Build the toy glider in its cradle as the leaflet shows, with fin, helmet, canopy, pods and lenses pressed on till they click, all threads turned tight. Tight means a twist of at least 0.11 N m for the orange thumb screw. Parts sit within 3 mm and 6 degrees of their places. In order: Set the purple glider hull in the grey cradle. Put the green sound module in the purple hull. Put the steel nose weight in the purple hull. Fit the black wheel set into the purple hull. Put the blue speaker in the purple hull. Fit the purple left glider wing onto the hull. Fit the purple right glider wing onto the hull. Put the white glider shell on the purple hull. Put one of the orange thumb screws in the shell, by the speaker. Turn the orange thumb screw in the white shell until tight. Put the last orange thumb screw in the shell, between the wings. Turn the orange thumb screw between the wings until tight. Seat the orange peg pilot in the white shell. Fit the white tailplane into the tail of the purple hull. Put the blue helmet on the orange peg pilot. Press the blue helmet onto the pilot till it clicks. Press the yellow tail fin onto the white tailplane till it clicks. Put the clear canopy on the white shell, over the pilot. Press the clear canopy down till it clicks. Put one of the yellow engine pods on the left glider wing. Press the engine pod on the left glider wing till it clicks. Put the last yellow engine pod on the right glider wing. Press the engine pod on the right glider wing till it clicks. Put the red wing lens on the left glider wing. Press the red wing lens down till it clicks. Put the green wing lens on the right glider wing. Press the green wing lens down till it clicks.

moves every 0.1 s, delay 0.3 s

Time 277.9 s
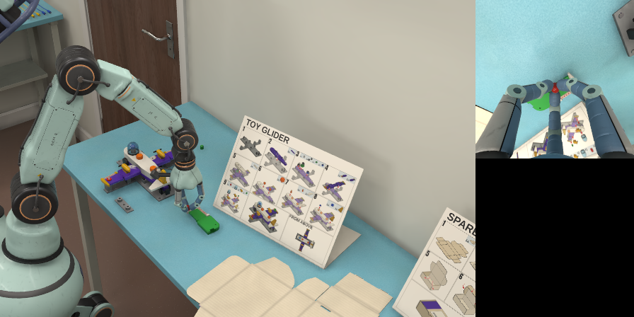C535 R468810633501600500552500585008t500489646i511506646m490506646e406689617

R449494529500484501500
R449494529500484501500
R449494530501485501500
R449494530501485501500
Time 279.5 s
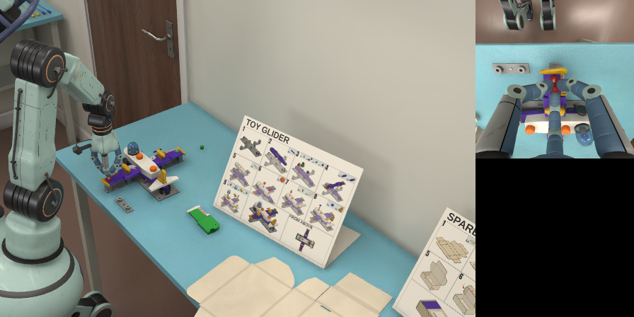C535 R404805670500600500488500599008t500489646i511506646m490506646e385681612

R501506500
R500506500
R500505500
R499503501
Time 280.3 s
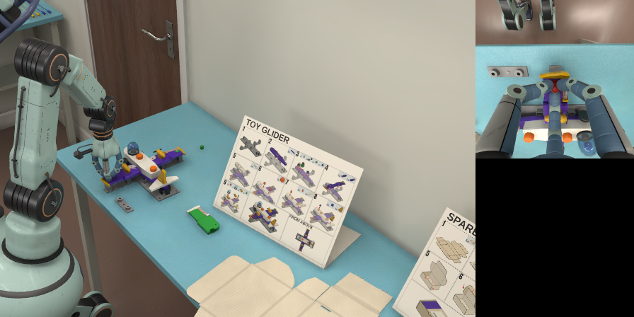C535 R404809670500600500488500599007t500489646i511506646m490506646e386682615

hold
Rt500507497i490495495m509495495
Rt500502499i497498498m503498498
Rt500499500i501500500m499501500
Rt500497500i503502500m497502500
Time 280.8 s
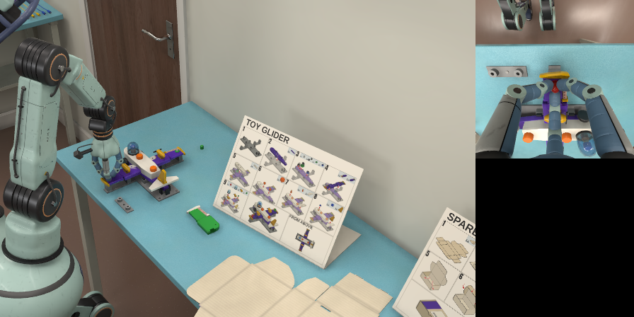C535 R404809670500600500488500599007t500489646i511506646m490506646e386682615

Rt500497500i503502500m497502500
hold
Rt500498500
Rt500498500
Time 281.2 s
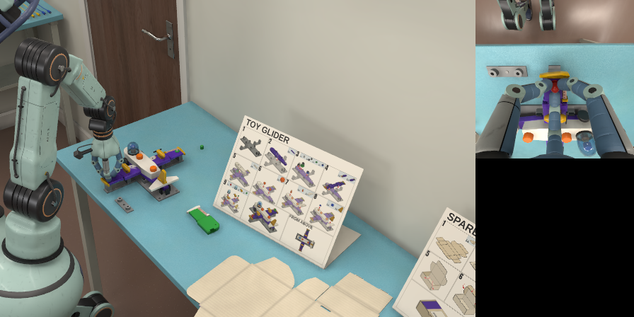C535 R404809670500600500488500599011t500487646i512507646m488507646e386682615

R500499500t500498500m499501500
R500495500
R500490500
R500488500i501501500
R500490500
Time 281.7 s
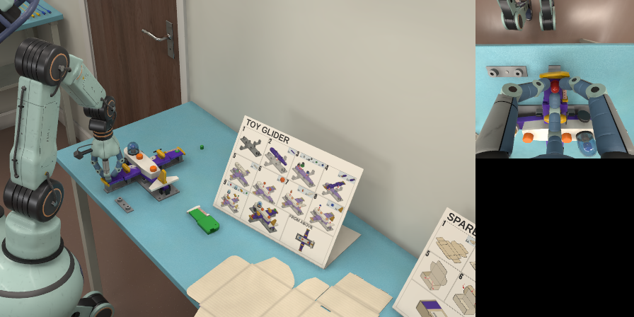C535 R404809670500600500488500599017t500484646i515508646m486508646e386682615

R500494501
hold
R500500500
Rt500504500i497498500m503498500
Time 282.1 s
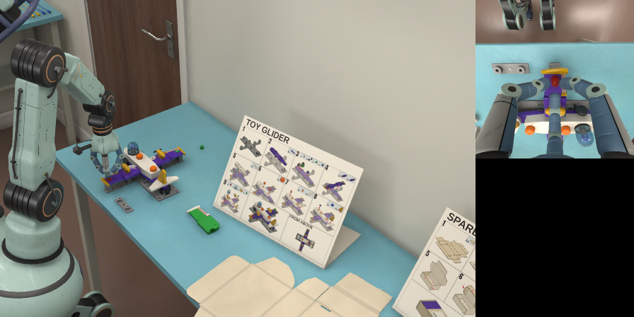C535 R404804670500600500488500599019t500483646i515509646m485509646e385681612

hold
Rt500504500i496498500
Rt500504500i496498500m503498500
Rt500504500i496498500m503498500
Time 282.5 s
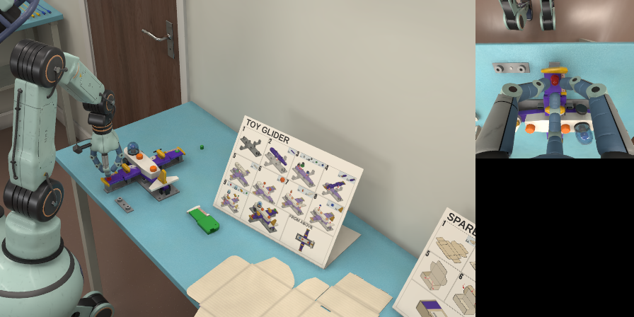C535 R404804670500600500488500599018t500484646i515509646m485509646e384681611

Rt500504500i496498500m503498500
Rt500504500i496498500m503498500
Rt500504500i496498500m503498500
Rt500504500i496498500m504498500
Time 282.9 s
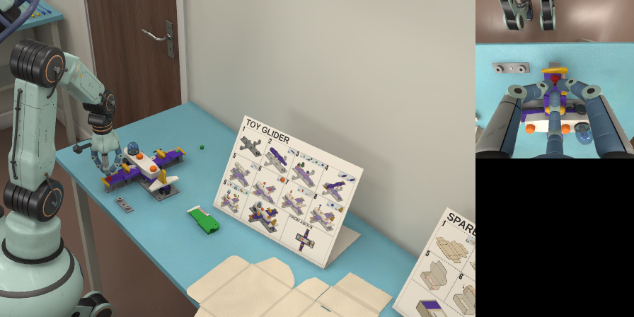C535 R404804670500600500488500599008t500489646i511506646m489506646e384681611

Ri496497500m504498500
R500501500m504497500
R500504500t500504498i495496497m505497497
R500508500t500506497i493496496m506497496
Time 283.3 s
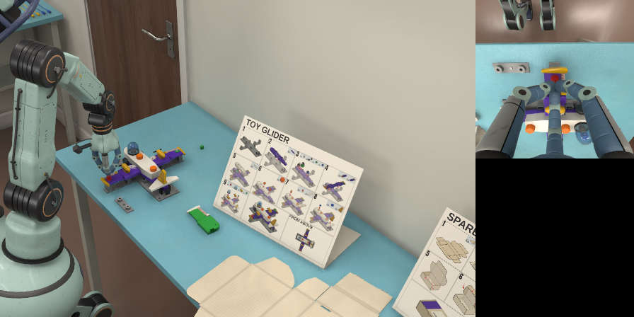C535 R404804670500600500488500599000t500493647i507505647m492505647e384681611

R500511500
R500512500t500508496i491494494m508495495
R501514500
R501517500i491495496
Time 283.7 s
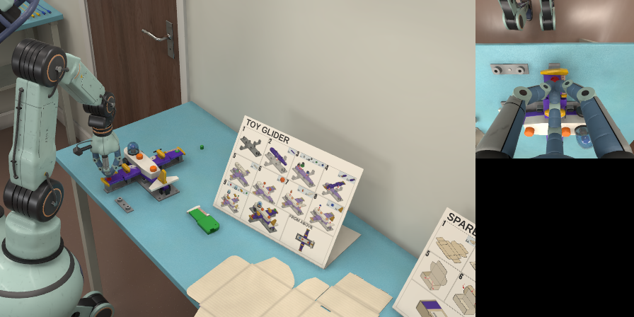C535 R404806670500600500488500599000t500493647i506504647m493504647e385682613

R501517499
R501517499
hold
hold
R501507500
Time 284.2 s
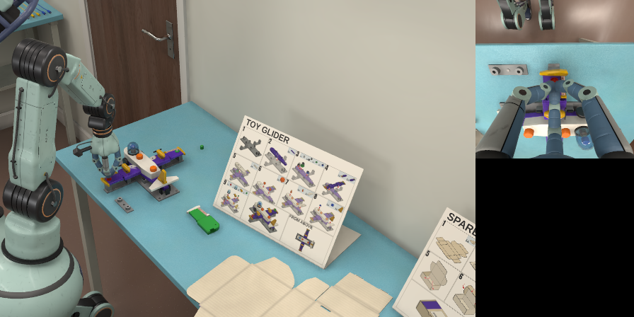C535 R404807670500600501488499599000t500494647i507504646m493504646e385682614

R501498500t500508497i490494495m509495496
R501493500t500504498i494496496m505497497
R501490501500501500500t500496499i502501498m498501499
R504488504500504500500t500491500i507504500m493504500
R511488509500509500500t500491500i507504500
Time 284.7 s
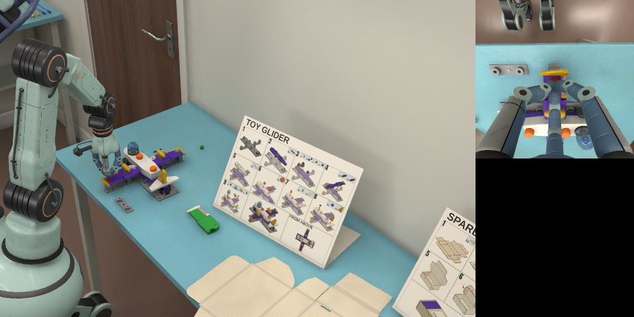C535 R404806670500600500488500599000t500494647i507504647m493504646e385682613

R522491518500518500500
R532495526500526499500t500495500i505503500m495503500
R539498533500532499500t500495500i505502500m495503500
R542499536500536500500i504502500
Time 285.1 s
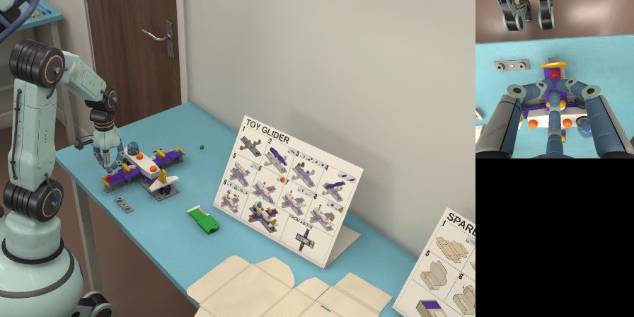C535 R405802672500600500493500600008t500488647i510506646m490506646e384681611

R544500536500537500500
R544501536501537499500
R543501536501537499500
R543500536500537499500
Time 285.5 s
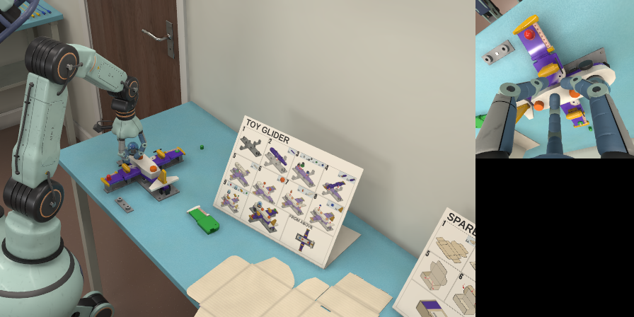C535 R422799686499600500540501591023t500480647i517510646m483510646e391685624

R544500536500537499500
R543501537501537499500
R544501537501537499500
R543501536500537499500
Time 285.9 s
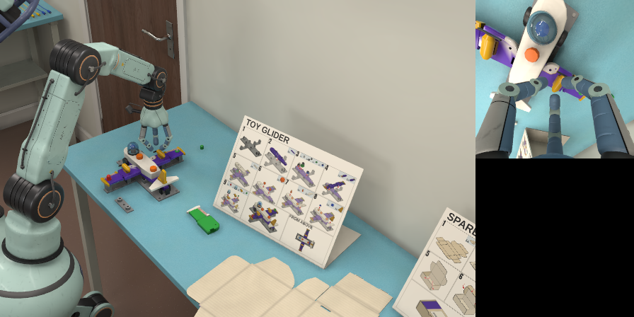C535 R442799701499600499583501555025t500480647i518510646m482510646e402694638

R541505535500535499500
R538512533501533499500
R530523526501525499500
R520530516501516499500
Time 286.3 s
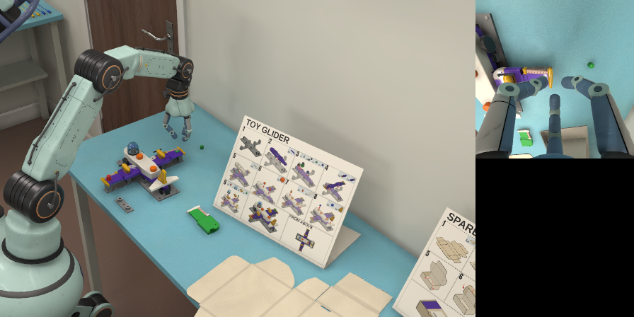C535 R461799717499600499600501502025t500479647i518510646m482510646e413709652

R510528508501509499500
R503520504
R500510501
R500503500500500499500
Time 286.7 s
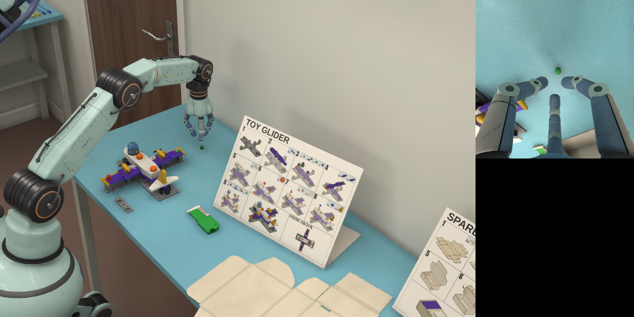C535 R475808728499600500593501464025t500479647i518510646m482510646e423728662

hold
hold
R499506501
R498512501
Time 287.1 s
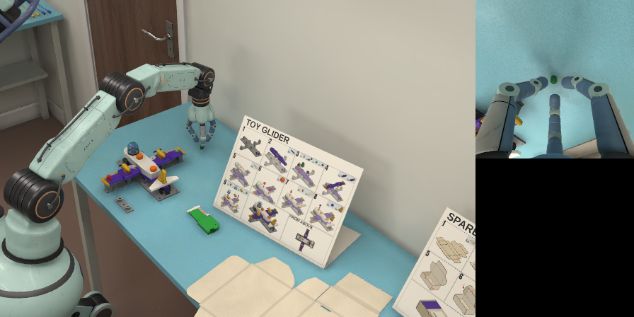C535 R476814729500600500592500461025t500479647i518510646m482510646e423731663

R499515501
R500513500
R500508500
hold
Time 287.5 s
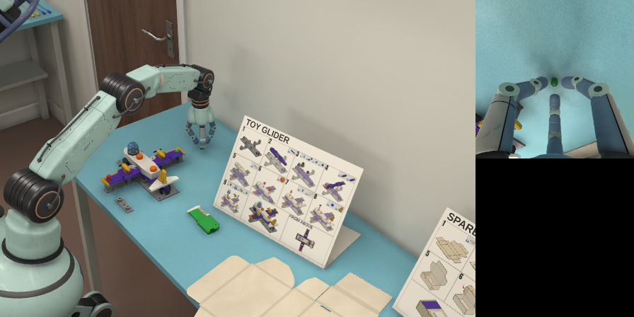C535 R475816729500600500592500461025t500479647i518510646m482510646e423732663

R500502500t500505500i496498500m504498500
hold
Rt500505500i496498500m504498500
Rt500505500i496498500m504497500
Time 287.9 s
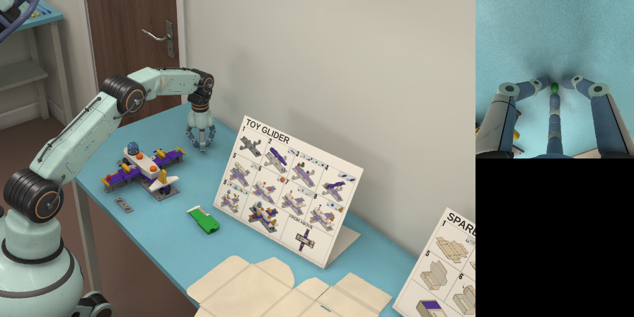C535 R475819729500600500592500461025t500480646i518510646m482510646e424733664

Rt500505500i496498500m504497500
Rt500505500i496498500m504497500
Rt500501500i496497500m502499500
Rt500503498i495497497m505497497
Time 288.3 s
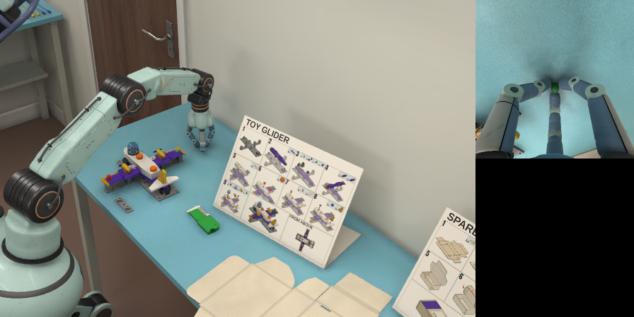C535 R475819730500600500592500461014t500486646i513508646m487508646e424733664

Rt500507496i491495494m510495494
Rt500511494i487493491m514492491
Ri488493492m513493492
Ri488493493
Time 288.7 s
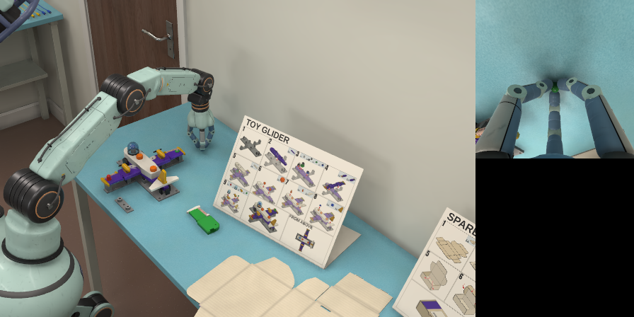C535 R475819729501600500592500461010t500488647i511507647m488507647e424733664

hold
hold
R499494498500502500500
R496486495500507500500
R488478488500519500500
